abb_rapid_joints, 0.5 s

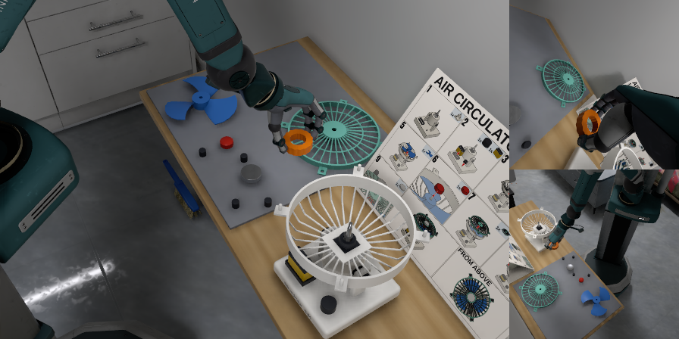R joints 42 34 126 -19 -20, 432 -332 191, -9 -20 -98, 90 -44 1, 47, tips 15 17 124, 21 79 126, 4 79 125. Torso joints 769. Base. Camera -249 -594 926, 59 30 -75, 45 -89 -1
MoveAbsJ [42.1,33.5,125.8,-18.7,-20.0], vmax, fine, tool0;
g_MoveTo 47.0;
Set_thumb [15.2,16.6,124.3];
Set_index [20.8,78.6,125.5];
Set_middle [4.1,78.7,125.4];
Set_torso [769.1];
Set_base [0.0,0.0,0.0];

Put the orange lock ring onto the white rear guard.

MoveAbsJ [54.9,29.6,122.9,-11.8,-20.4], vmax, fine, tool0;
g_MoveTo 31.7;
Set_thumb [16.3,31.7,122.2];
Set_index [21.0,69.8,124.3];
Set_middle [4.0,73.7,124.4];
Set_base [0.1,0.0,0.0];
